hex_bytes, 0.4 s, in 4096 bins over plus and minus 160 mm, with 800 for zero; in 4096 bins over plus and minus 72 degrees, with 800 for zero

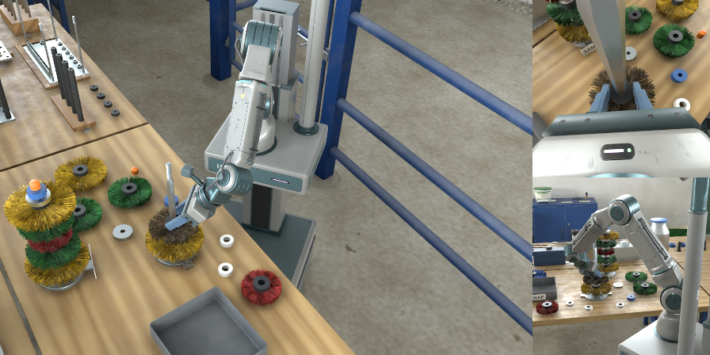R -190 1023 1018, -70 71 11, 15 -1 99, 42. Base. Camera 1944, 3 65 76, 100 -5 0

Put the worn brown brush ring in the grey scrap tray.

A178025E4800800800B5E800800800
